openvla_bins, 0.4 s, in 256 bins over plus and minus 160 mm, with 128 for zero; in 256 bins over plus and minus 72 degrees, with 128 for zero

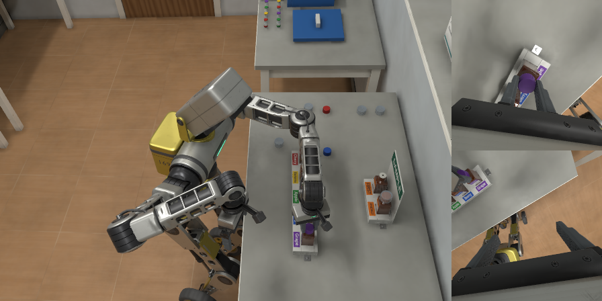R 28 222 1310, 8 64 76, -38 73 -57, 110. L 278 257 1535, 7 64 76, -97 21 -8, 31. Base. Camera 1469, -8 -64 -76

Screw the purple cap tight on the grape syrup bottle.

128 128 128 128 128 128 255 128 128 128 128 128 129 0 128 128 128
